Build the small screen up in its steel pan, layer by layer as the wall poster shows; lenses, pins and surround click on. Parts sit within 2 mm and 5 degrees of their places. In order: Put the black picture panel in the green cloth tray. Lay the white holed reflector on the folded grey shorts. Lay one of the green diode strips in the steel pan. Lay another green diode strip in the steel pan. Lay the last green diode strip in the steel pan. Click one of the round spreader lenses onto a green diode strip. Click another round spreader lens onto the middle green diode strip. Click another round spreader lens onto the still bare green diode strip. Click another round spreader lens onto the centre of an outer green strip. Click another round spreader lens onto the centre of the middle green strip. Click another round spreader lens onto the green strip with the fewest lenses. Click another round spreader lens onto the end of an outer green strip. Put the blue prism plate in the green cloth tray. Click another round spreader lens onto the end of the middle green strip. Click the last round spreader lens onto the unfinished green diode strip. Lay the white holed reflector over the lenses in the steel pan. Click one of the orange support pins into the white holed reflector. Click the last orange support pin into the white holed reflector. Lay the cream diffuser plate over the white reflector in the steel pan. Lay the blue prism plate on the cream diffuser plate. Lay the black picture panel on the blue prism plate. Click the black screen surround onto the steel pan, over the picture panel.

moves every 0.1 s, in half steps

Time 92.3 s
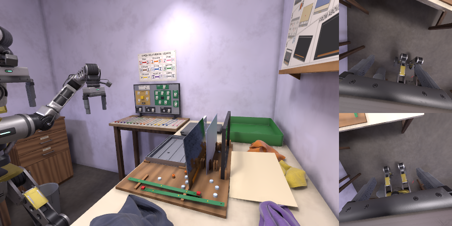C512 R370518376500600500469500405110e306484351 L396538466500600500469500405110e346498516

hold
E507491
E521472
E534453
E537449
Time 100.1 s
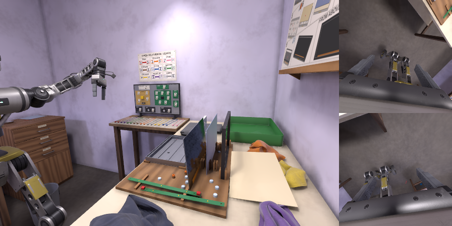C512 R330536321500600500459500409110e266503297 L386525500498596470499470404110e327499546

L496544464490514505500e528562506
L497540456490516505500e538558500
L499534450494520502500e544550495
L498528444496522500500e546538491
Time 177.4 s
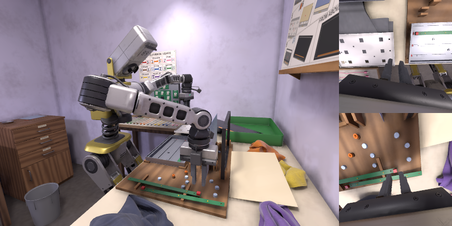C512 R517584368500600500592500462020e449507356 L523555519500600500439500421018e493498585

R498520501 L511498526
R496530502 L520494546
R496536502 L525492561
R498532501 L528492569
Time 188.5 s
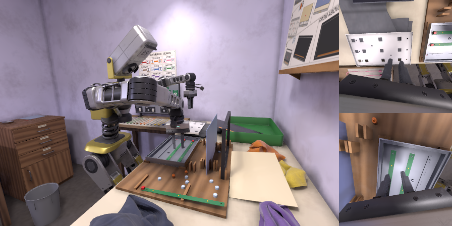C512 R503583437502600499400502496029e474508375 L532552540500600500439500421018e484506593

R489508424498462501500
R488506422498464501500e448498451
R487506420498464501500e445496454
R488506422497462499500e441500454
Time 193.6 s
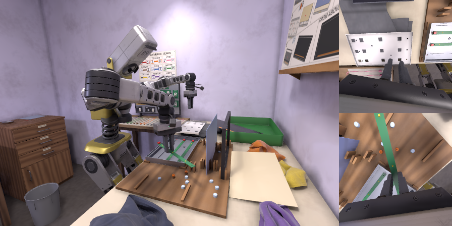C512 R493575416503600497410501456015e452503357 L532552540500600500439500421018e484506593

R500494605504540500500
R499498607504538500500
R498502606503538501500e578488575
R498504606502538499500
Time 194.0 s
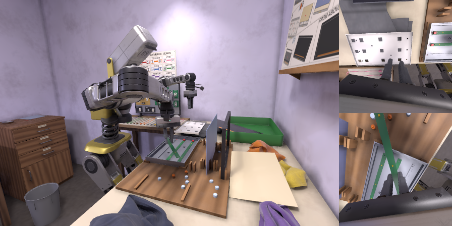C512 R492575439502600498402501483015e469501372 L532552540500600500439500421018e484506593

R499508603502538499500
R497514599503538501500
R497522593503538501500
R497528589503538501500
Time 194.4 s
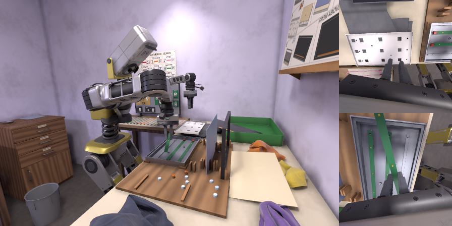C512 R492579460501600499401501511015e483502390 L532552540500600500439500421018e484506593

R498536580503538501500
R499544568503536501500
R500550550502530499500
R500550535502524499500
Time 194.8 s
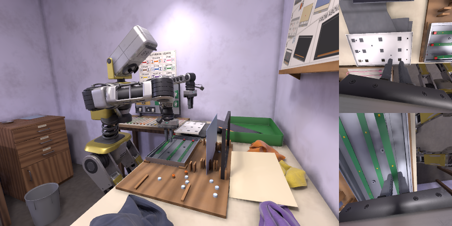C512 R492589473500600500406500534015e489509404 L532552540500600500439500421018e484506593

R500538520502514499500
R501524506
R500512500
R500504500500500500500
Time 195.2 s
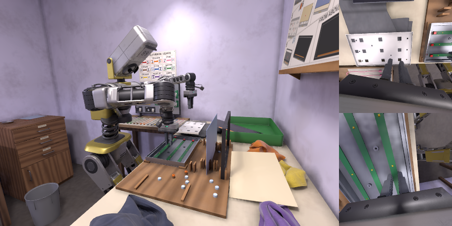C512 R492593475500600500408500538015e490513407 L532552540500600500439500421018e484506593

R500500500
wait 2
R500502500
R500504500
R500508500
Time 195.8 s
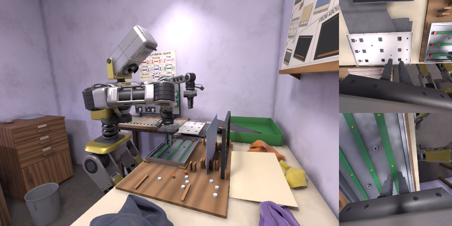C512 R492594475500600500408500539015e490513407 L532552540500600500439500421018e484506593

R500510500498500501500
R501510502
R500510500
R499508498
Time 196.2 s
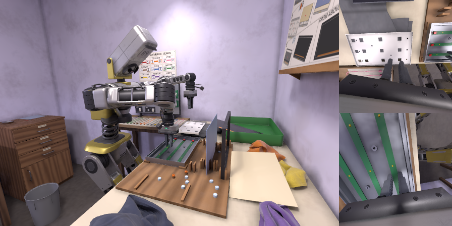C512 R492596475500600500408500538015e490514408 L532552540500600500439500421018e484506593

R499506498
R500504500498498501500
R498504501498496501500
R498504501500494500500
hold
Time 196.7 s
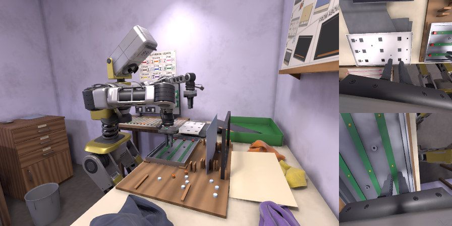C512 R492596475500600499407500537015e490514409 L532552540500600500439500421018e484506593

R499504498500498500500
R499504498500502500500
R502504499500506500500e500498500
R502504499500508500500e500496500
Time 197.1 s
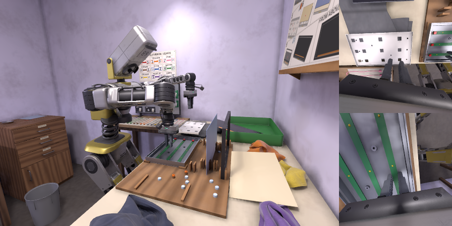C512 R492596475500600500408500539015e490514409 L531552540500600500439500421018e484506593

R502504499500504500500e500498500
hold
R499504498500498500500
hold
hold
R500500500500500500500
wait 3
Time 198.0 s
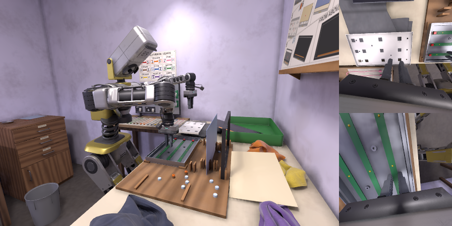C512 R492596475500600500408500539015e490513409 L532552540500600500439500421018e484506593

R500500500500500500510
hold
hold
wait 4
R500494500
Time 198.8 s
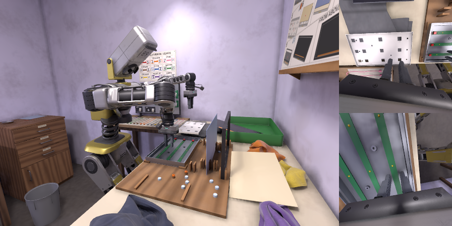C512 R492596475500600500408500539025e490513409 L532552540500600500439500421018e484506593

R499488498500498500500
R499474487500502500500
R500460474500508500500
R499458452500514500500
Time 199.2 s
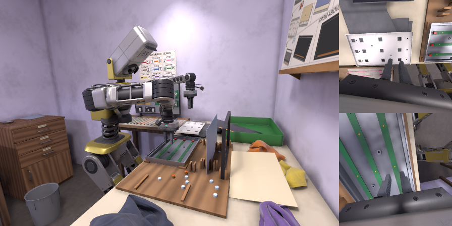C512 R491589471500600500409500542025e489510405 L532552540500600500439500421018e484506593

R497464429502522499500
R494474411502526499500
R490482402500528500500
R487492399501528502500
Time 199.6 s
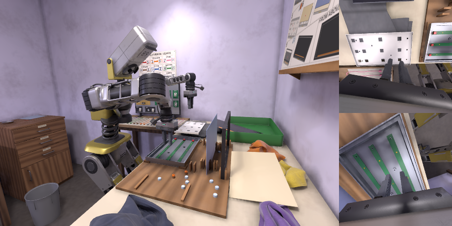C512 R490584452501600501419500559025e482505387 L532552540500600500439500421018e484506593

R487498399501528502500e439490409
R485504400500526500500e433492416
R485508400498526501500e427498423
R484510398498526501500
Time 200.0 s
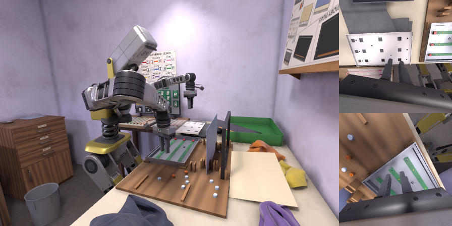C512 R487585430500600501432499574025e467504368 L531552540500600500439500421018e484506593

R484510398498528501500
R485512400498528501500
R486516402498528501500
R486516403498526501500e409510457
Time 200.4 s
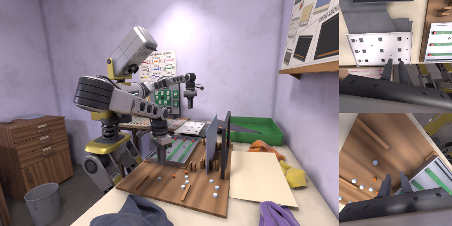C512 R483588409500600501449499586025e447507354 L532552540500600500439500421018e484506593

R491514408498526501500
R495512428498522501500
R498508451498516501500
R500504474
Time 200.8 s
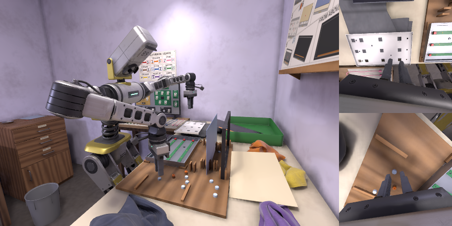C512 R482590395500600500462500592025e433509350 L532552540500600500439500421018e484506593

hold
R499500498
hold
hold
R501506502
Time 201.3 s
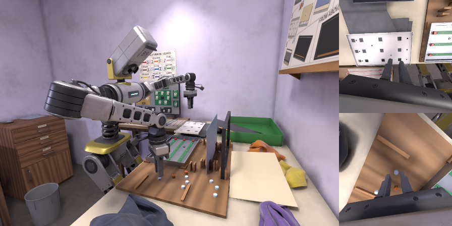C512 R482590395500600500461500592025e432510349 L532552540500600500439500421018e484506593

R499512503
R499518503500502500500
R499520503
R498520501
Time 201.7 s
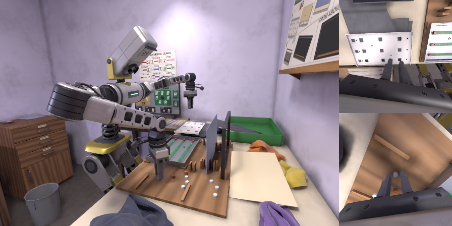C512 R482594395500600500462500593025e434511350 L532552540500600500439500421018e484506593

R500518500
R502514499
R500508500
R500504500
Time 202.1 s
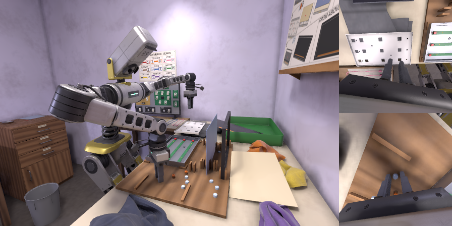C512 R482597395500600500462500593025e435512350 L532552540500600500439500421018e484506593

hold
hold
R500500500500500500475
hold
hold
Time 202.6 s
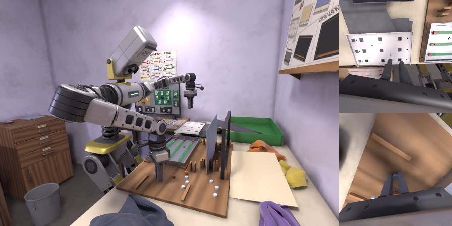C512 R482597395500600500462500593014e435512350 L532552540500600500439500421018e484506593

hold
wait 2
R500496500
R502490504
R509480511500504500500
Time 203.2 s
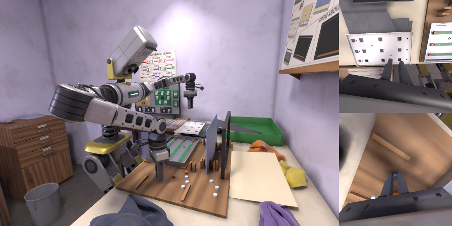C512 R482595396500600500463500593014e435512350 L532552540500600500439500421018e484506593

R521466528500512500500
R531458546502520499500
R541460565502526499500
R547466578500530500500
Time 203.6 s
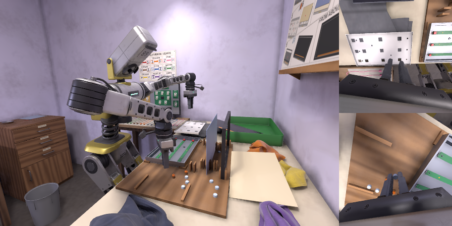C512 R490587407501600500478500598015e444508353 L531552540500600500439500421018e484506593

R550474585500530500500
R551480587500530500500
R551488587500530500500e586488563
R549498581500530500500e575492563
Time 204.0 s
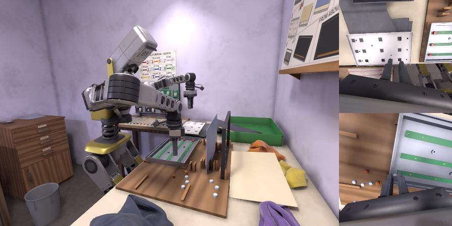C512 R500584425500600499500501600014e463506365 L532552540500600500439500421018e484506593

R541512569502526499500
R531522552502520499500
R520522531502512499500
R508518514500506500500
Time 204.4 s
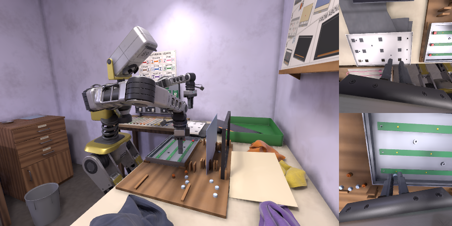C512 R506588435500600500513500599014e474508375 L532552540500600500439500421018e484506593

hold
hold
R499500498
hold
R500502500
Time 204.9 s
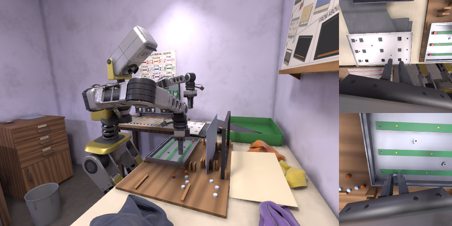C512 R506588435500600500513500599014e474508375 L532552540500600500439500421018e484506593

R500508500
R502516499
R502524499
R500526500
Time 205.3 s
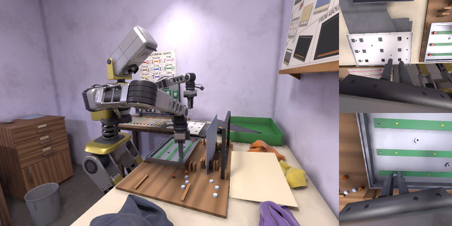C512 R506592435500600500513500599014e475510376 L532552540500600500439500421018e484506593

R500524500
R500520500
R500520500
R500522500
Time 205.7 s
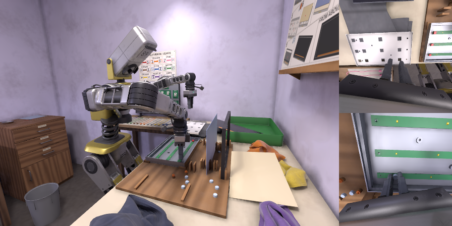C512 R506595435500600500513500599014e475512376 L531552540500600500439500421018e484506593

R500524500
R502524499500500500500
R502520499
R502514499
R502508499
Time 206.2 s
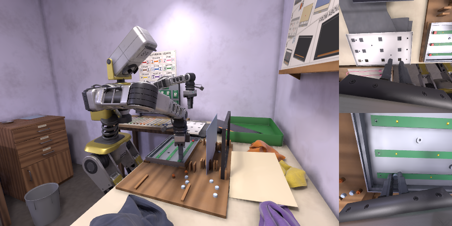C512 R506595435500600500513500599014e475512376 L531552540500600500439500421018e484506593

R502506499
R502504499
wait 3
R501502497
R499500498
hold
hold
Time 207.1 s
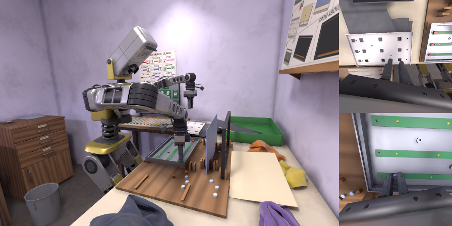C512 R506595435500600500513500599014e475512376 L532552540500600500439500421018e484506593

R500502500500500500510
hold
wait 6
R500500500
R502498499
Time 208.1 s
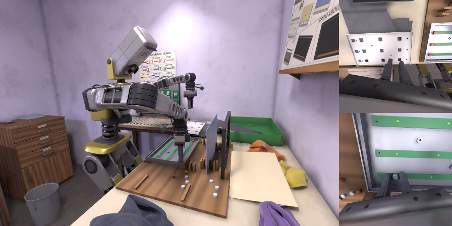C512 R506595435500600500513500599024e475512376 L532552540500600500439500421018e484506593

R503496501500500500477
hold
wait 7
R500504500
R500508500
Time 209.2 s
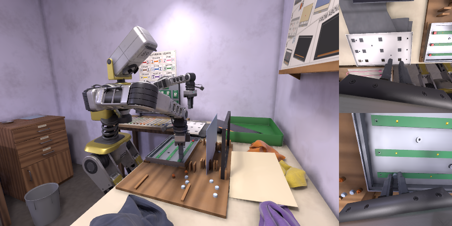C512 R507594435500600500513500599014e475512376 L532552540500600500439500421018e484506593

R500512500
R500520500
R499524498
R499526498
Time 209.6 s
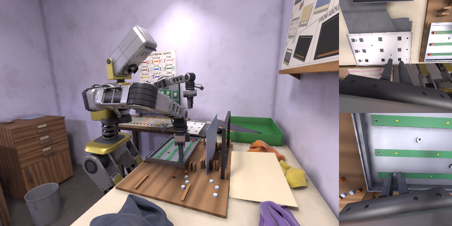C512 R507594435501600500513500599014e475512376 L531552540500600500439500421018e484506593

R499522498
R497518499
R497512499
R499508498
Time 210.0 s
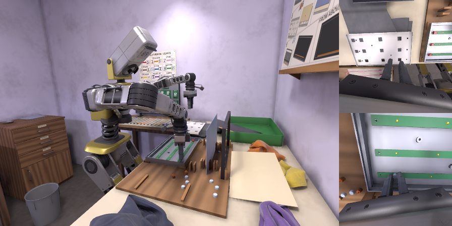C512 R507594435501600500513500599014e475512376 L531552540500600500439500421018e484507593

R500506500
hold
hold
R500500500
hold
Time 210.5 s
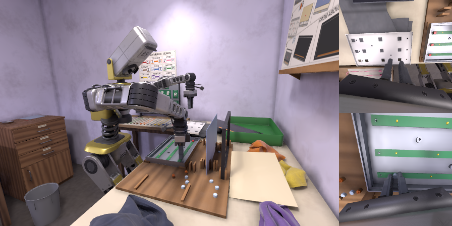C512 R507594435500600500513500599014e475512376 L531552540500600500439500421018e484506593

hold
hold
R500500500500500500511
hold
hold
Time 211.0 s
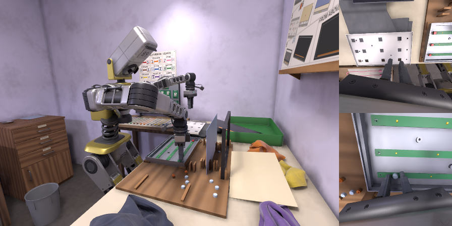C512 R507594435500600500513500599025e475512376 L532552540500600500439500421018e484506593

hold
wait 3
R499494498
R497486493500502500500
R492472477499506498500
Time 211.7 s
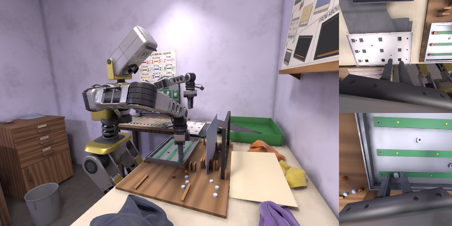C512 R506592434500600500514500599025e474512375 L532552540500600500439500421018e484506593

R486460458499512498500
R480460434501516497500
R477472412501518497500
R483488401499518498500
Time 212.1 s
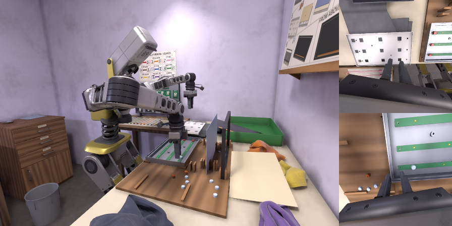C512 R502585418503600500526499597025e463508364 L532552540500600500439500421018e484506593

R495500398499518498500
R513510399500514500500e444504466
R530516400499510503500
R546516406499508503500
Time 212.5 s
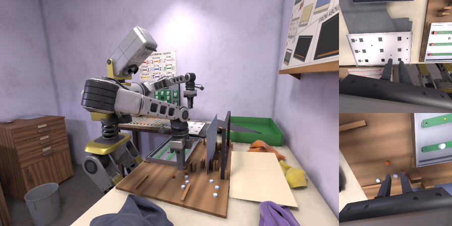C512 R506587397502600499535500594025e451509356 L531552540500600500439500421018e484507593

R555514411
R564510416500504500500
R570510421
R573508427500502500500
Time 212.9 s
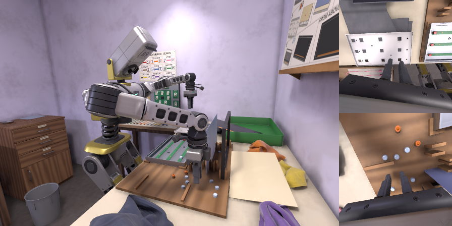C512 R520590379501600500538500593025e453512357 L532552540500600500439500421018e484507593

R572506434501502502500
R559504450
R540502467
R521500484497500499500
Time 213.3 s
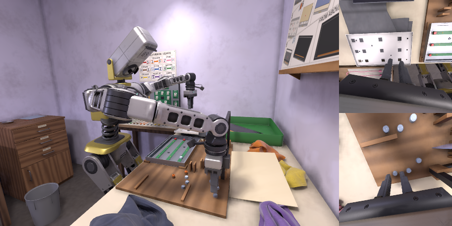C512 R530590369500600501538499592025e461515362 L532552540500600500439500421018e484507593

hold
hold
R499506498
R499512498
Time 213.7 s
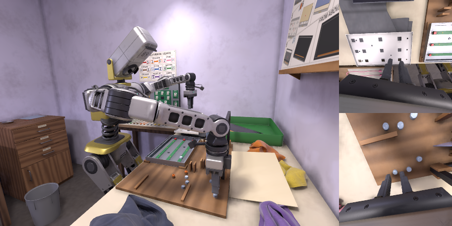C512 R531591369500600500538500592025e462515362 L532552540500600500439500421018e484507593

R499520498
R500522500
R500520500
R498518501
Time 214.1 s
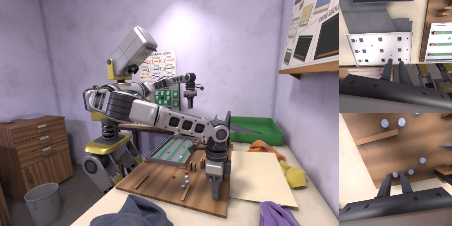C512 R531595369500600500539500592025e462517363 L532552540500600500439500421018e484507593

R500512500
R500508500
hold
hold
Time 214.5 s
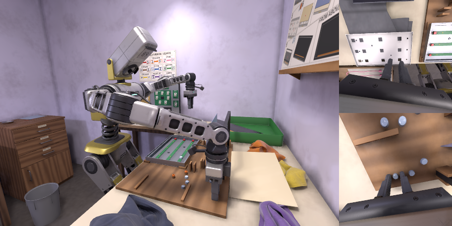C512 R531597369500600500538500592024e462518363 L532552540500600500439500421018e484507593

R500500500500500500476
hold
hold
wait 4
R497492503500502500500
